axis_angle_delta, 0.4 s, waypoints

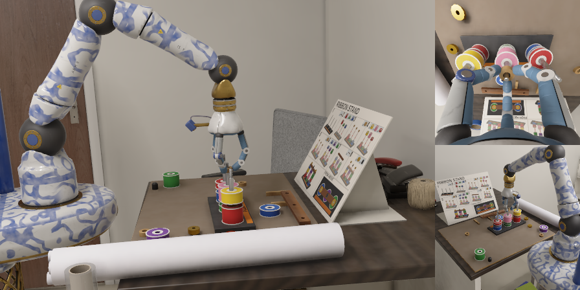R 504 -136 142, 0 0 -100, 72 70 0, 24, tips 0 -21 145, 17 9 145, -17 9 145. Base. Camera 68 -1286 449, 33 92 -20, 94 -35 -5

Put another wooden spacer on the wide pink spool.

position: 0.0 0.0 -0.8; gripper: 0.9; thumb: 0.0 0.3 -0.2; index: -0.4 -0.2 -0.2; middle: 0.4 -0.2 -0.2
base: 0.0 0.0 0.0
